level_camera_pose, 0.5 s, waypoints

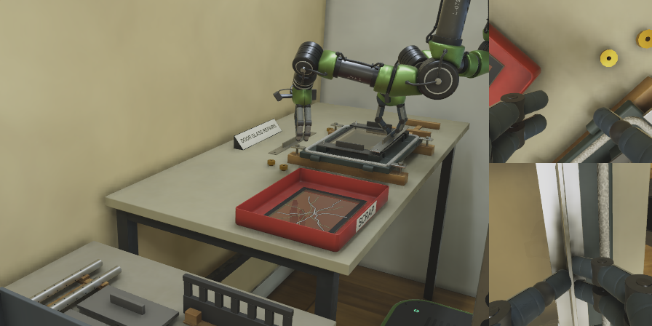R 483 473 1735, 10 99 -6, 86 -11 -50, 0, tips 0 -7 143, 12 7 146, -12 7 146. L 175 447 1597, 1 100 -7, -9 7 99, 39, tips 0 29 146, 12 -27 147, -12 -28 147. Base. Camera 578, 1 32 95, 100 -2 0
R621618684510599494586489450000t500500500i500500500m500500500 L544612649501600493491507599039t500500500i500500500m500500500 B500500500

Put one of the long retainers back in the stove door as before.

R621621684510599494586489450000t500526484i500473484m500472483
